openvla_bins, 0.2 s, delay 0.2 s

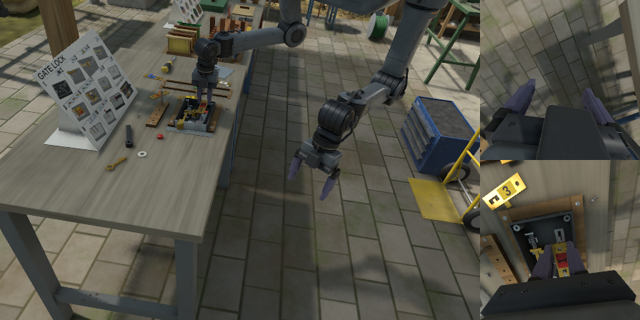R -142 -240 1335, -9 76 65, 99 15 -3, 28. L 186 67 910, -21 82 53, -74 -49 47, 94. Base. Camera 761, 10 -76 -64

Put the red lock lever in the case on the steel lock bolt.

128 129 129 129 127 127 0 128 128 128 128 128 128 255 128 128 128
